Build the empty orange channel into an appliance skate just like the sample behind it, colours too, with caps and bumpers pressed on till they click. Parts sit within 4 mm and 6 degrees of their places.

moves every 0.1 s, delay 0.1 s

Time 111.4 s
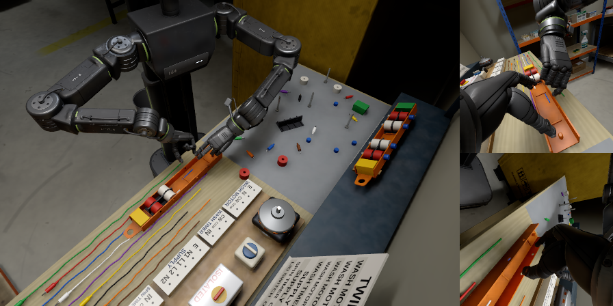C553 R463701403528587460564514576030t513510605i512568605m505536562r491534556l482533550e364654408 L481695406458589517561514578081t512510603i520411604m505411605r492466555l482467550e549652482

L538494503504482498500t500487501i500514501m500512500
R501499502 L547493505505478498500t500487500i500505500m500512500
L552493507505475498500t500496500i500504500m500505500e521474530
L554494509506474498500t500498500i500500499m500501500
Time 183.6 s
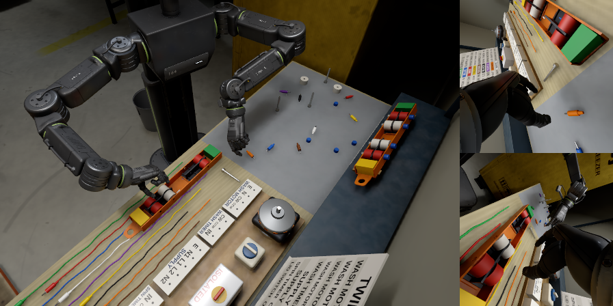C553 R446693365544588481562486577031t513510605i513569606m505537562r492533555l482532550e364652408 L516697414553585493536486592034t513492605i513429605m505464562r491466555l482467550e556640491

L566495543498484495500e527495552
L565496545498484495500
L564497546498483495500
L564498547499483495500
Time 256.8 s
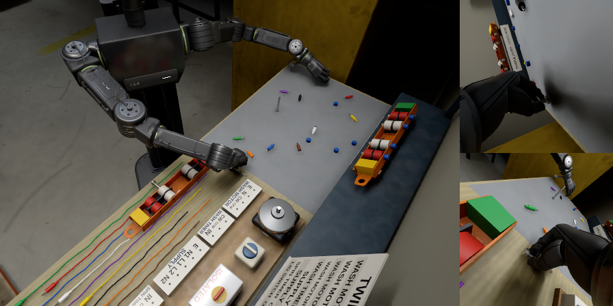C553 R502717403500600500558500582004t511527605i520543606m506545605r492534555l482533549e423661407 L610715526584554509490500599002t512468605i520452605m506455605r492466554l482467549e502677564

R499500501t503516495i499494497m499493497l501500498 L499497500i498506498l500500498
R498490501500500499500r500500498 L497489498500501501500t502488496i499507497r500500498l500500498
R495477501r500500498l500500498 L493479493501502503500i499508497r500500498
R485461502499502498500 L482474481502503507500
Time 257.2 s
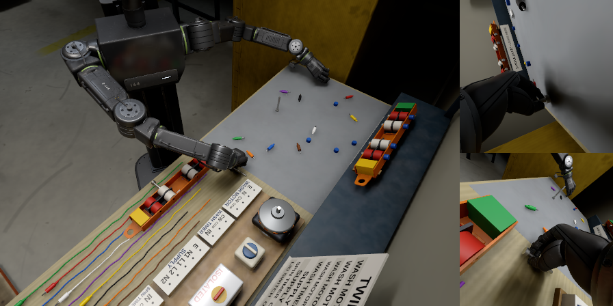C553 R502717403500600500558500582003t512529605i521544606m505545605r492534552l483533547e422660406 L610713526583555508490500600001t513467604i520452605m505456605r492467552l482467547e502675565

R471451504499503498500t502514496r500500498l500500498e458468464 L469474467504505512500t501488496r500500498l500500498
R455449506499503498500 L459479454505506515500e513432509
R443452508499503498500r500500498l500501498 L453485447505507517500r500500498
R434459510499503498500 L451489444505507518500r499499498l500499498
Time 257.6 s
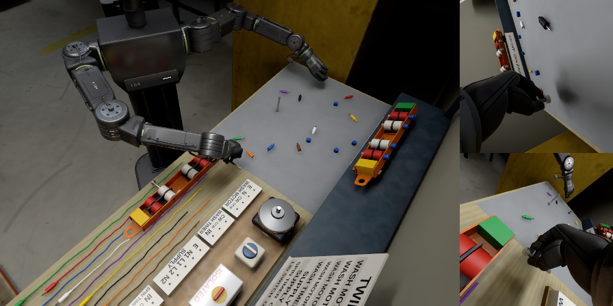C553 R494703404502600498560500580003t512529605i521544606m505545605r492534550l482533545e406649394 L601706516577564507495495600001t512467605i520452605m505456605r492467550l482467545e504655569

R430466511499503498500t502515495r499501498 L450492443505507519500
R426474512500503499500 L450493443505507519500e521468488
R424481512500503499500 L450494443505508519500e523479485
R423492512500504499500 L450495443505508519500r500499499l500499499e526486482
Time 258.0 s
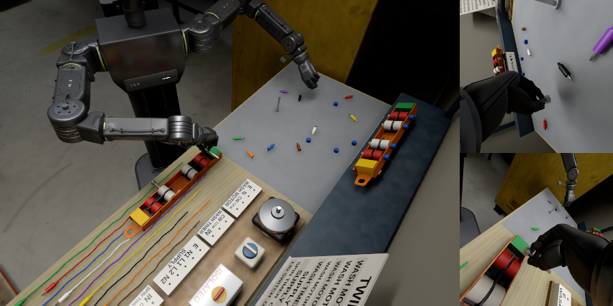C553 R473692406505600496563500578003t512529605i521544606m505545605r491535548l482534544e381642387 L585704498563578506505489599001t512467605i520452605m505456605r491466548l482466543e510643566

R426503511499504499500i498493497r500501499l500501499 L450496444506508519500e529491479
R438520510500503499500 L450496444506507519500e531495477
R453534507500502499500 L451496444506507519500
R471544505 L451497444505507518500
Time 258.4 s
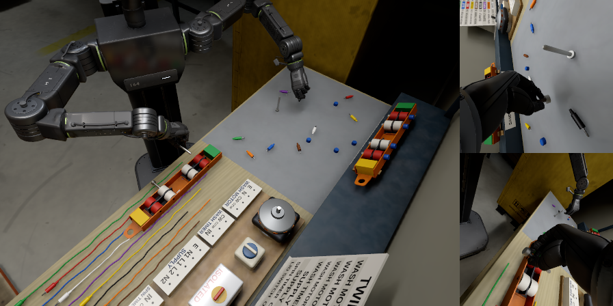C553 R451694409507600494566500575003t512529605i521544605m505545605r491536547l482535543e361642387 L569703480546588506515485598001t512467605i520452605m505456605r492465547l482465543e519640559

R485546503500501500500 L452498443505508518500
R493542502e499519500 L451499443505508518500
R496536502e504516500 L451499443505508519500
R498524501e503510500 L451499443505507519500e537515448
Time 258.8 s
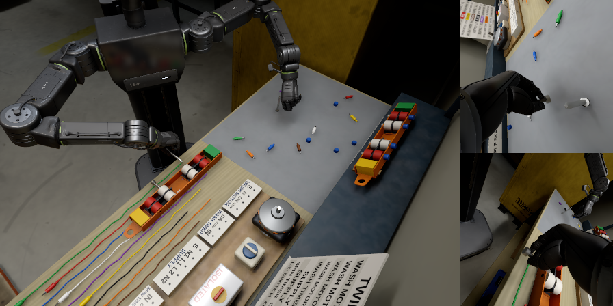C553 R447708410507600495567500575003t512529605i521544605m505545605r491536547l482535543e358649387 L554703462529595509526483595001t512467605i520452605m505456605r492465547l482465543e531642547

Re502507500 L451499444505507518500
L451500444505507518500
L450500444505507518500
L450501443505507519500
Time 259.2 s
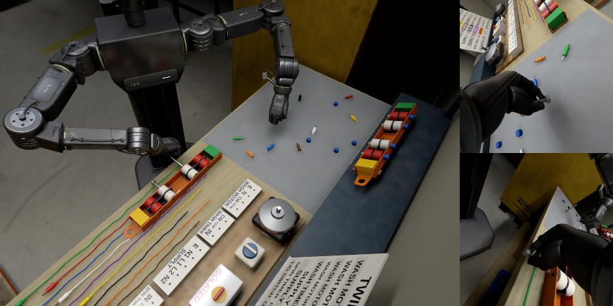C553 R446713410507600494567500575003t512529605i521544605m505545605r491536547l482535543e358651387 L539703444510599513537484592001t512467605i520452605m505456605r492465547l482465543e542646529

L450502443505507519500
L451503443505508518500
L451504443505508518500
L451505443505507518500
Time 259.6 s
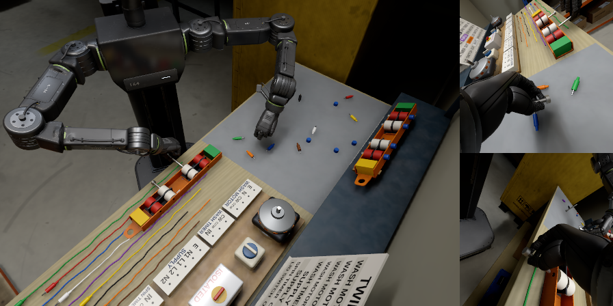C553 R446713410507600494567500575003t512529605i521544605m505545605r491536547l482535543e358651387 L523704426491598519547487587001t512467605i520452605m505456605r492465547l482465543e547651507

L450506443505507518500
L450508443505507518500
L451509444505507518500
L452513445504506518500e478524429
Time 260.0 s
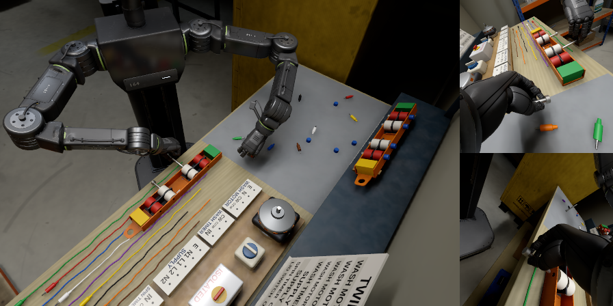C553 R446713410506600494567500575003t512529605i521544605m505545605r491536547l482535543e359651387 L507706408474593527556492582001t512467605i520452605m505456605r492465547l482465543e545658484

L455516449504506517500t502488495m500504498r500499500e473524433
L465520460503505513500e474523448
L477522474501503509500e480518465
L488520487500501505500e487514481
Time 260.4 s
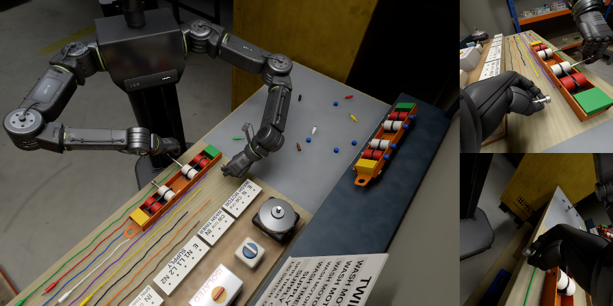C553 R446713410507600494567500575003t512529605i521544605m505545605r491536547l482535543e358651387 L494711392461585534563498578001t512467604i520452605m505456605r492464547l482465543e537665466

L495516495t502491497i499506498m500503499
L498511499t501497499i500502499m500501499
L499509500t500501500i500499500m500499500
R499500501 Lt500501500i500498500m500499500
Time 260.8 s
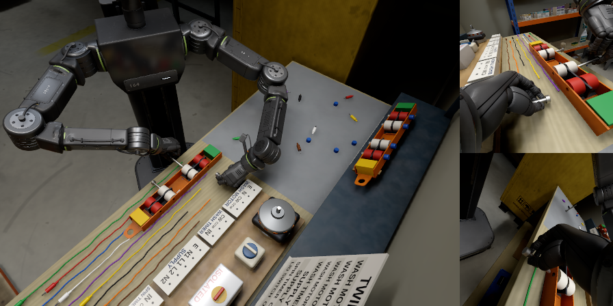C553 R446713410507600494567500575003t512529605i521544605m505545605r491536547l482535543e358651387 L492716390458584535563500577002t512468604i521452605m505455606r492464547l482465542e536667464

L500503501t500502500i500498500m500498500
Lt500502500i500497500m500496501
Lt500505500i500494500m500490501r500501501l500500501
Lt500507500i500493500m500485501r500502503l501502502
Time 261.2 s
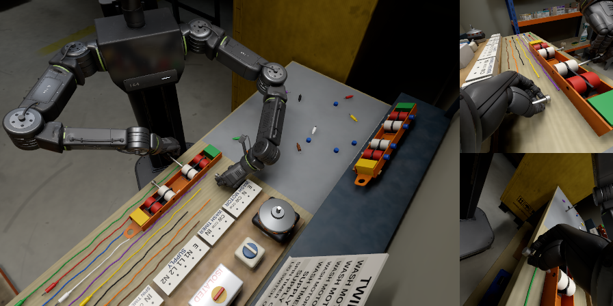C553 R446713410507600494567500575003t512529605i521544605m505545605r491536547l482535543e358651387 L492717390458584534563500577006t512471605i520449605m505455604r492464547l482465542e536668464

Li500495500m500484502r500501505l500501503
Li500499500m500485502r500501504l500502505
Lm499488503l500501504
Lm499490503r500500502l500501503
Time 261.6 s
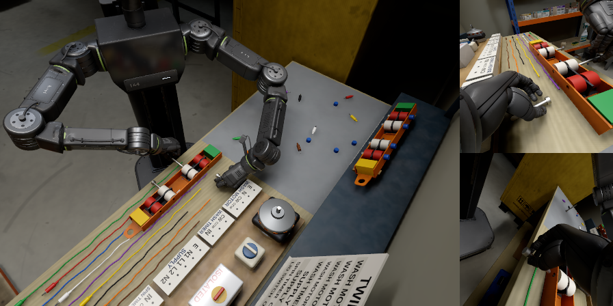C553 R446713410507600494567500575003t512529605i521544605m505545605r491536547l482535543e358651387 L492717390458584534563500578021t512477604i520443605m505444603r492466552l482467547e536668464

Lr500500502
Lm500492504l501500501
Lr500500502l501500501
R500500500
Lm500492504l500500501
hold
Lm500492504
hold
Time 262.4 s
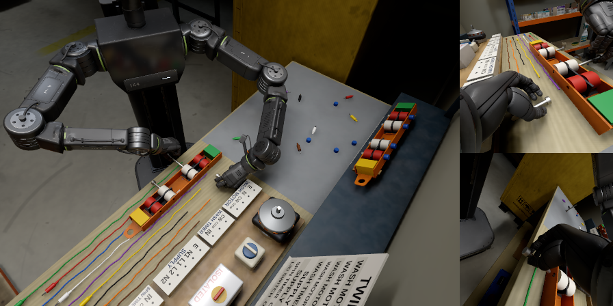C553 R446713410507600494567500575003t512529605i521544605m505545605r491536547l482535543e359651387 L492717390458584534563500578021t512477604i520444605m505444605r492466555l482467550e536668464

Rt501515495i497492498 Lm500492504
L499503501
hold
hold
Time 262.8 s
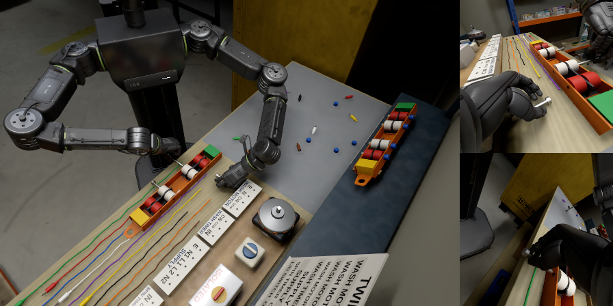C553 R446713410507600494567500575003t511529605i519544606m505545605r491536547l482535543e359651387 L492717390458584534563501578021t512477604i520444605m505444605r492466555l482467550e536668464

hold
hold
hold
R500499499500501500500 L499493501
R501499498500502500500 L499484501500501499500
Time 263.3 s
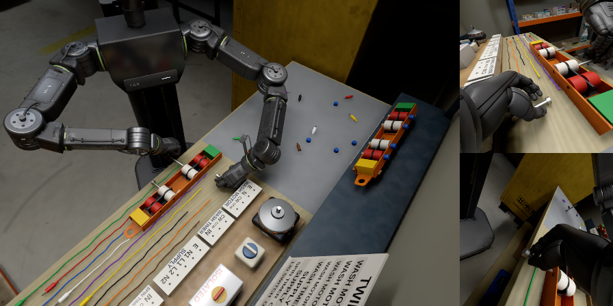C553 R446713410507600494567500574003t511529605i519543606m505545606r491536547l482535543e359651387 L492716390458584534563500578021t512477604i520444605m505443606r492466555l482467550e536667464

R502499497500503500500 L499480501497501495500
R502499497 L499481501493500491500m500503499
R502499498500502500500 L500485501488500486500m500507497
R503499498 L501488500485500483500m500507497
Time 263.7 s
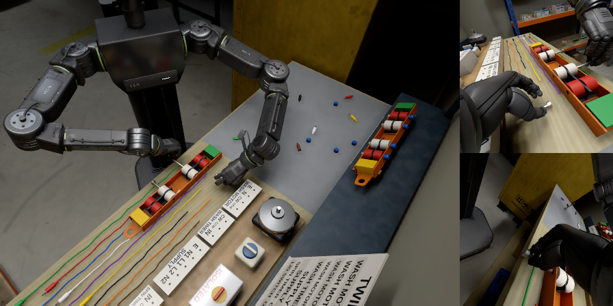C553 R447713409506600494569500573003t511529605i519543606m505545606r491536547l482535543e359651387 L492711390465589529563500577023t512477604i520444605m505440607r492466555l482467550e538664466

R503500498e504497499 L502490499484500481500
R504500497 L502491498484500480500
L502491498484500480500
L502493498484500480500e505484506
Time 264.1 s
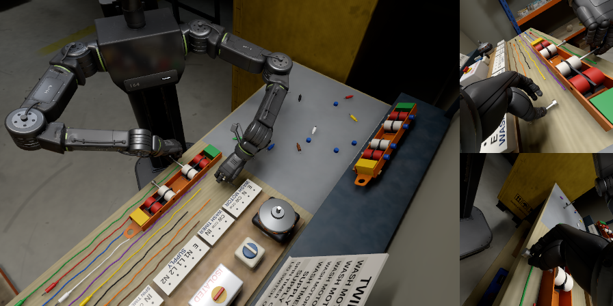C553 R449713408506600495569500572003t511529605i519543606m505545606r491536547l482535543e360650387 L494709389485598513563500578021t512477605i520444605m505444605r492466555l482467550e540659470

L500498499487500484500
L498504502490500489500
L497506502
L498504502497501497500
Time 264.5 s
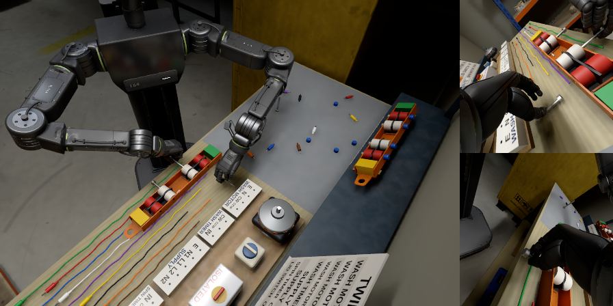C553 R449713408506600495569500572003t511529605i519543606m505545606r491536547l482535543e360650387 L494709388499600501563500578021t512477605i520444605m505444605r492466555l482467550e542656472

hold
hold
hold
hold
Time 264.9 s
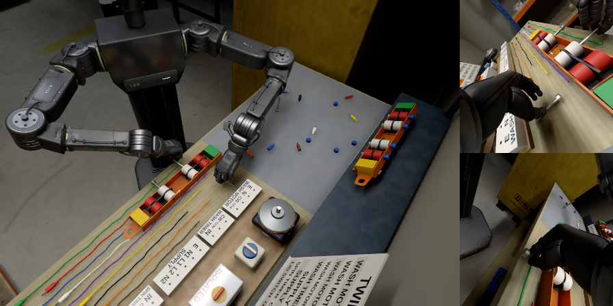C553 R449713408506600495569500572003t511529605i519543606m505545606r491536547l482535543e361650387 L494710388500600500564500577021t512477605i520444605m505444605r492466555l482467550e542657472

L499499501
hold
L499499502
hold
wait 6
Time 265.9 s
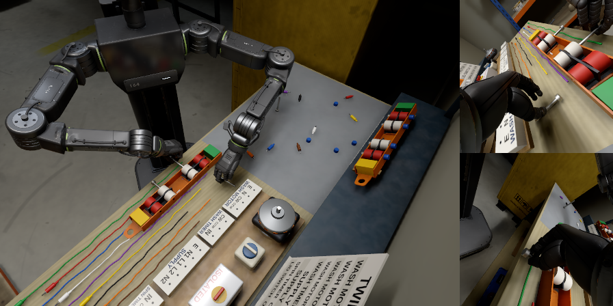C553 R449713408506600495569500572003t511529605i519543606m505545606r491536547l482535543e360650387 L494710388500600500564500577021t512477605i520444605m505444605r492466555l482467550e542657472

Rt503515495i499493497
hold
hold
R504499497 L498503502500496500500
R509499493 L498507504500493500500
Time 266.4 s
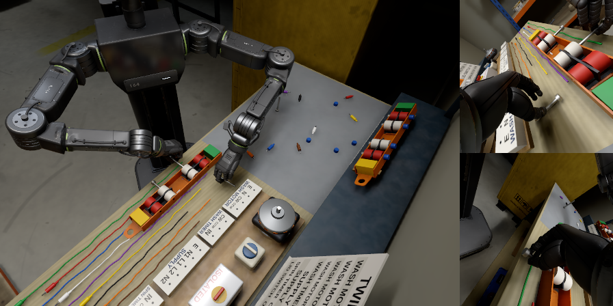C553 R449713408506600495569500572003t511529605i520544606m505545606r491536547l482535543e361650387 L494710388500600500563500577021t512477605i520444605m505444605r492466555l482467550e542657472

R513499490 L497510505500491500500
R514500489t502512497i498494498m500495498 L496511505500492500500
R514500488t501504499i499498499m500498499 L495513505500494500500
R513499490t500499500i500501500m500501500 L494515505t500498500i499502500m500503500
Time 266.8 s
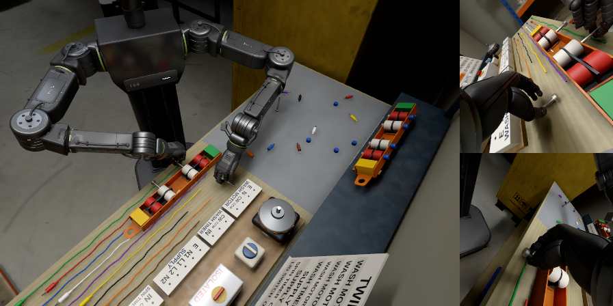C553 R453713404506600495569500572003t511529605i520544606m505545606r491536547l482535543e365651386 L494713390500600500557500582021t512477605i520444605m505444605r492466555l482467550e542658473

R509499493t500499500i500501500 L494514505t500495500i499505500m500505500
Rt500499500i500502500m500502500 L494511504m500505500
Rt500498500i500502500m500503500 L496507503t500495500i500505500m500505500
Rt500495500i500507500m500506500r500500501l500500501 Lt500495500i500505500m500505500
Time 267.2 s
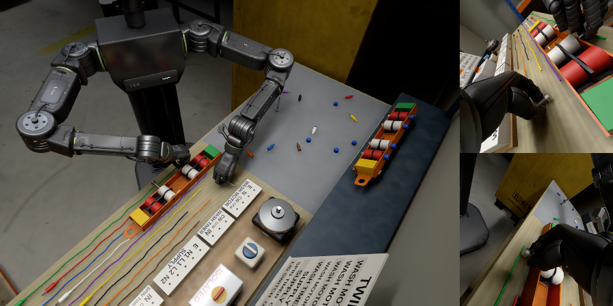C553 R456713402506600495569500572007t511527605i520546606m505547606r491536547l482535543e367652386 L492717391500600500555500584012t512473605i519448605m505448605r492466555l482467550e542659473

Rt501493500i500511500m500509500r500498503 Li500505500m500505500
Rt501497499i500509499r500499505l500498504 Lt501494500i500505500m500505500
Rr500499503l500499503 Lt501493500i500505500m500506500
Ri500501500r500500502l501499504 Lt501496499i500502500m500501499
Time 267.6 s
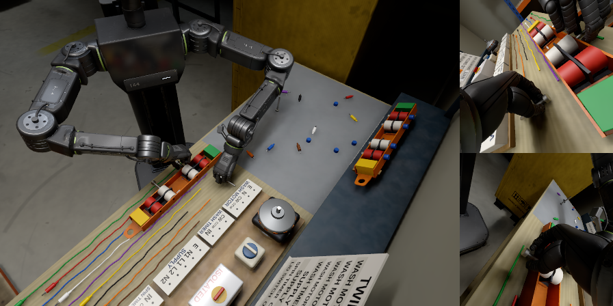C553 R456713402506600494569500572021t512521605i520556605m505556606r492534551l482534545e367652386 L492717391500600500555500584006t511472605i520454606m505453606r492466555l482467550e542659473

Rt501501500r500500502l501499503 Lt502492497i499502499m500503498l500500499
R500500500 L499503501t502487495i499504498m500504497r500500498l500500498
Rr500500502 Lt502484494i499505497m499506497l501500498
Rr500500502l500500501 Lt502485495r500500497l501500498
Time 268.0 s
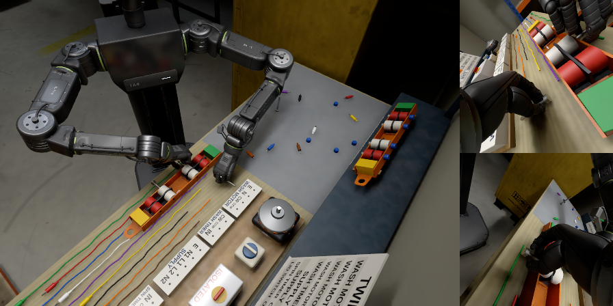C553 R456713402506600494569500572021t513522604i520556606m505557606r492534553l482533549e367652386 L492717391500600500555500584004t511471605i520455605m506454605r492466554l482467549e542659473

R499498500 L498500500t502485495i499505498l501500498
R499490500 L498492500m500506497r500500498
R499481499r500500501 L497480501499501500500r500500498l500500498
R498472497 L491464507
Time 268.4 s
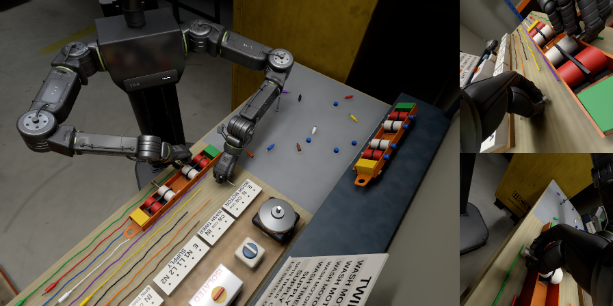C553 R456712402506600495569500572021t513523605i520556606m505557606r492534555l482533550e367651386 L492717391500600500555500584004t511470605i520454605m505454605r492466552l483467547e542659473

R495467491e495484500 L483453514499502498500r500500498l500500498e504480504
R491465477e493484501 L472449522498502498500e503478503
R487467462 L464451528498503497500r500500498l500499498e502479501
R485471451 L457458533e501482499
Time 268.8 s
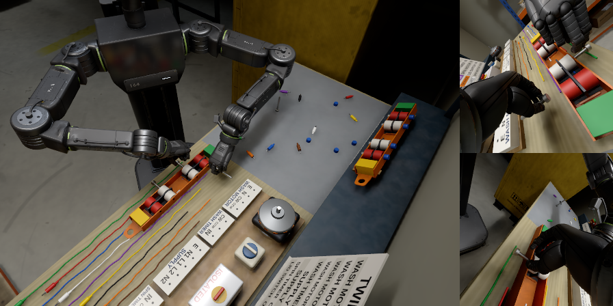C553 R455702397506600494569500572021t513523605i520556606m505557606r492534556l482533550e364646386 L486703395502600498556500583003t511470605i520454605m505454605r492466549l482467545e543653475

R483476447 L452464537499503498500e498484493
R485481454 L447472540499503498500r500499499l500499499
R488485465 L445481542499504498500
R493490479 L445494543499503498500
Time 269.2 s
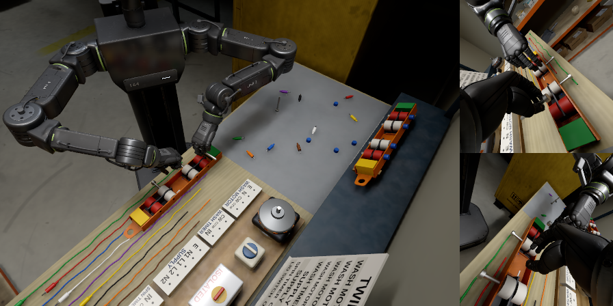C553 R450695382506600495569499572021t513523605i520556606m505557606r492534556l482533550e363645387 L472692406504600496559500581003t511470605i520454605m505454605r492466548l482466543e542648472

L448508542499503498500
R498498496 L459523533499503498500i499506498r499499499l500499500
R499499499 L472536522
L485542512499502499500e492526490
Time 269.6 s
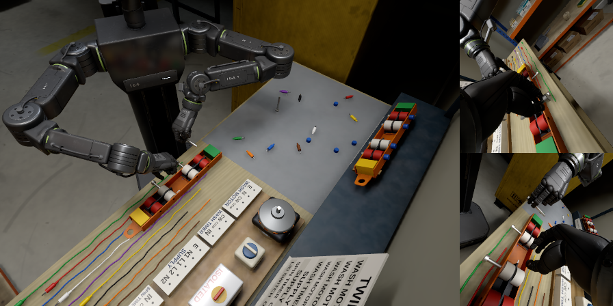C553 R449693378506600495569499572021t513523605i520556606m505557606r492534556l482533550e363645387 L457695418507600495561500579003t511470605i520454605m505454605r492465547l482465543e538652464

L493543507e496527498
L497539504e498522501
L499533503
L499522502
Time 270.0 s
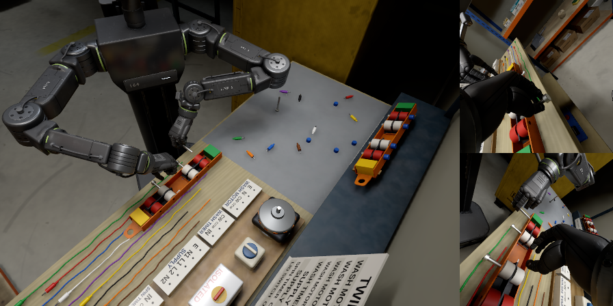C553 R449693378506600495569500572021t513523605i520556606m505557606r492534556l482533550e363645387 L454708420508600495562500578003t511470605i520454605m505454605r491465547l482465543e537660463

hold
hold
hold
hold
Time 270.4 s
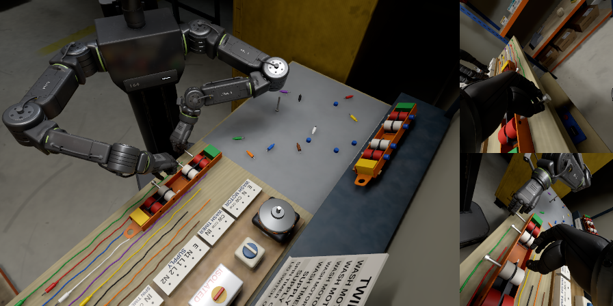C553 R449693378506600495569500572021t513523605i520556606m505557606r492534556l482533550e363645387 L454713420508600494562500578003t511470605i520454605m505454605r491465547l482465543e537661464

hold
hold
hold
R500499502
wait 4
Lt503486496i498507498r500499500
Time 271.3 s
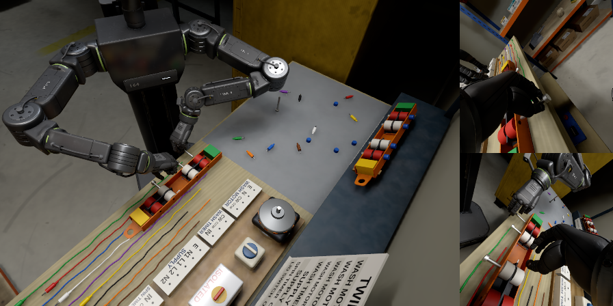C553 R449693378506600495569500572021t513523605i520556606m505557606r492534556l482533550e363645387 L454713420507600494562500578003t511470605i520454605m505454605r491465547l482465543e537661464

hold
hold
hold
L500500500500499501500
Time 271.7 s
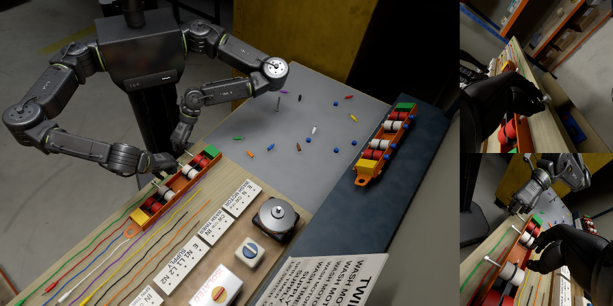C553 R449693378506600495569500572021t513523605i520556606m505557606r492534556l482533550e363645387 L454713420508600494562500578003t512470605i520454606m505454605r491464547l482465543e537661464

L502500499501498501500
L503500499501497502500
L503500499501497502500
L503500499
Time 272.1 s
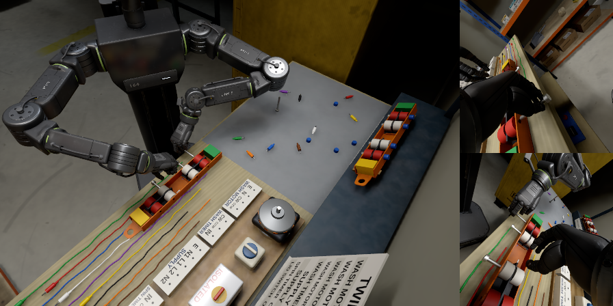C553 R449693378506600495569500572021t513523605i520556606m505557606r492534556l482533550e363645387 L455713419506600496560500580003t512470605i520454606m505454605r491464547l482465543e538662465

L503500499
L503500498
L503500498500499500500
L503499498
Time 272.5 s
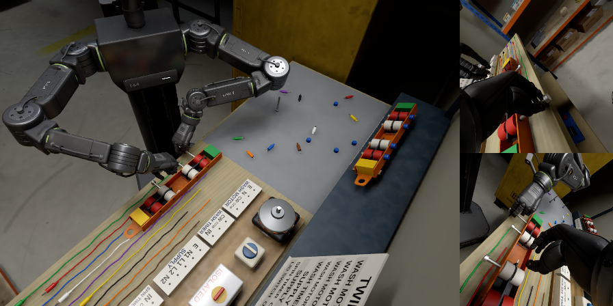C553 R449693378506600495569500572021t513523605i520556606m505557606r492534556l482533550e363645387 L456713419505600496559500580003t512470605i520454606m505454605r491464547l482465543e538661466

L503499498
hold
hold
hold
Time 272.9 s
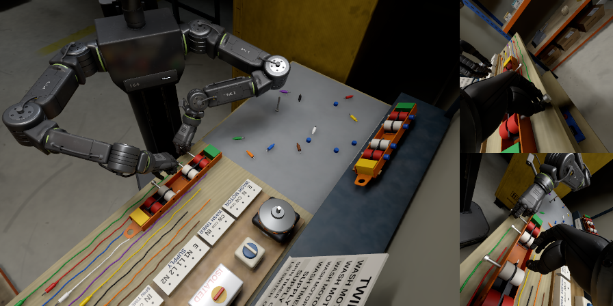C553 R449693378506600495569500572021t513523605i520556606m505557606r492534556l482533550e363645387 L457713418505600496559500581003t512470605i520454606m505454605r491464547l482465543e538661466

hold
hold
hold
hold
hold
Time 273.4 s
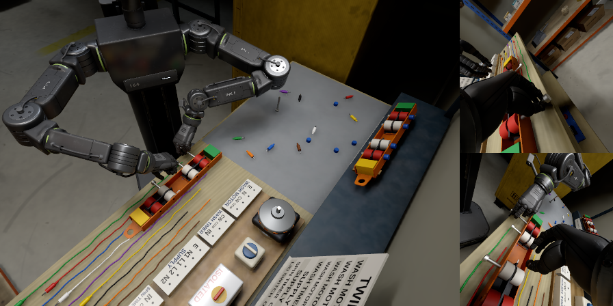C553 R449693378506600495569500572021t513523605i520556606m505557606r492534556l482533550e363645387 L457713418505600496559500581003t512470605i520454606m505454605r491464547l482465543e538661466

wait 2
L501500500
L505500497
L509500493t502486495i498508496
L513499490
L515499489t501490496i498506497m500504498
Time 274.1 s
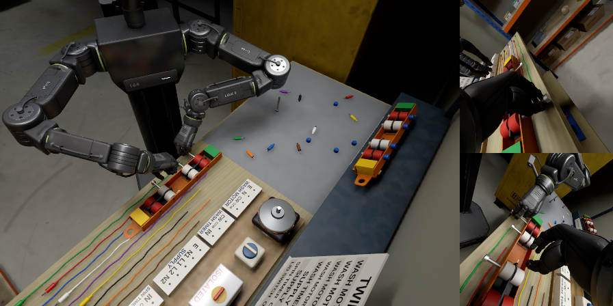C553 R449693378506600495569500572021t513523605i520556606m505557606r492534556l482533550e363645387 L459713416505600496559500581003t512470605i520455605m505454605r491464547l482465543e539660467

L515499488t500496499i500502500m500501500
L514499489t500501500i500499501m500499500
L510499492i500499500m500499500
Lt500501500i500498500m500498500
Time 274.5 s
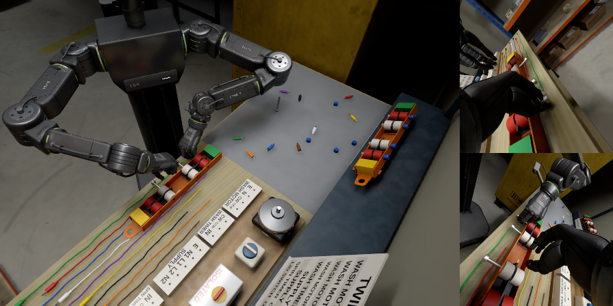C553 R449693378506600495569500572021t513523605i520556606m505557606r492534556l482533550e363645387 L463713413505600496559500581006t512472605i520453606m506453606r491464547l482465543e540659470

Lt500502500i500497500m500497500
Lt500505500i500493500m500494500r500501501l500501501
Lt501507500i500491500m500492500r500500503l500500502
Lt501504500r500501503l500501503
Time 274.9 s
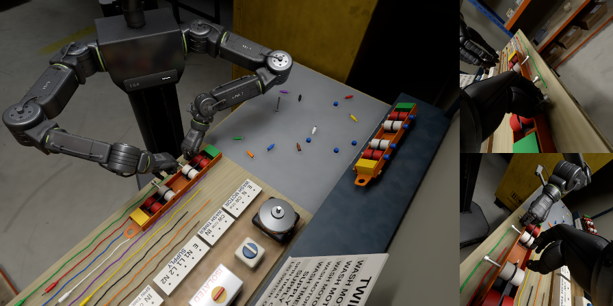C553 R449693378506600495569500572021t513523605i520556606m505557606r492534556l482533550e363645387 L464713412505600496559500581014t512475605i520449606m506448606r491465548l481465543e540659470

Li500497500r500501506l501502505
Lt500500499
Lr500501504l500500502
Lr500500502l500500501
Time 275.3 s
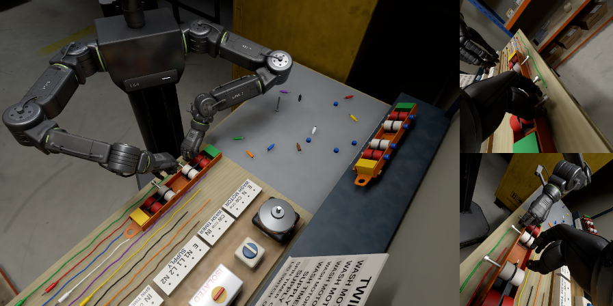C553 R449693378506600495569500572021t513523605i520556606m505557606r492534556l482533550e363645387 L464713412505600496559500581022t513478605i520444606m506443606r492466554l482467548e540659470

L499498501t500501500i500499499m500499499r500500501l500500501
L499490501r500500501
L501481500
L508474495498502499500i500499500l500500501
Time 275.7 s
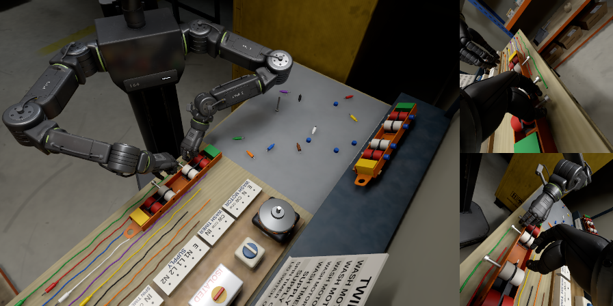C553 R449693378506600495569500572021t513523605i520556606m505557606r492534556l482533550e363645387 L464711412505600496559500581023t512478604i520443605m506443605r492466555l482467549e541658470

L519471492496503497500
L534470496493505495500
L547469504491507493500
L555469516489508492500
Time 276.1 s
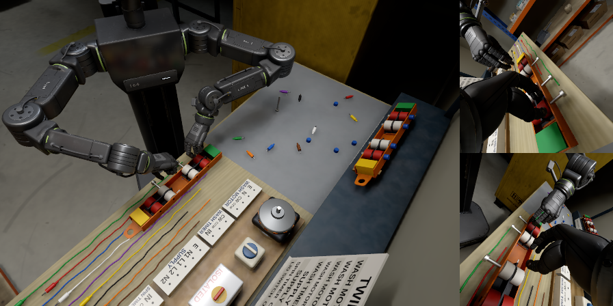C553 R449693378506600495569500572021t513523605i520556606m505557606r492534556l482533550e363645387 L473701410509599490563502578024t512479604i520443605m506442605r492466556l482467550e544652477

L557471526488508491500
L557474535488508491500
L556477540488508491500
L555480544489508491500
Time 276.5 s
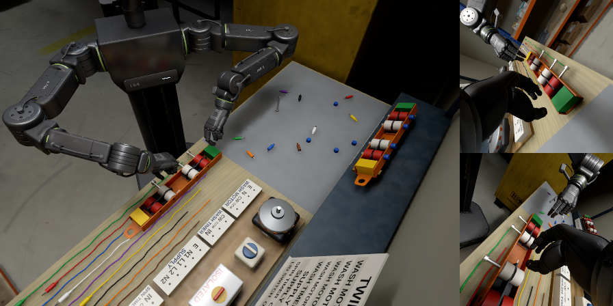C553 R449693378506600495569500572021t513523605i520556606m505557606r492534556l482533550e363645387 L492693419516596476570506571024t512479604i520443605m506442605r492466556l482467550e547648504

L553482547489508490500
L552485550489508490500e470502594
L551487552489508490500e461506591
L551489553489508491500e454509583
